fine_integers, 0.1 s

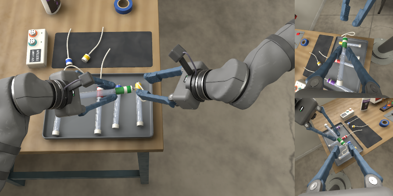R 484 47 180, 56 51 -66, 67 -74 0, 31. L 527 136 141, 9 -69 -71, -91 24 -34, 13. Camera 168 188 903, 36 -16 -92, -41 -91 0
48409,4670,18040,-24415,-9484,-11061,3072,52706,13557,14086,14697,-21829,9589,1314

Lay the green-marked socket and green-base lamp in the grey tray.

49740,4986,15329,-26741,-5933,-11164,3072,54168,15711,12799,17941,-19167,10399,26
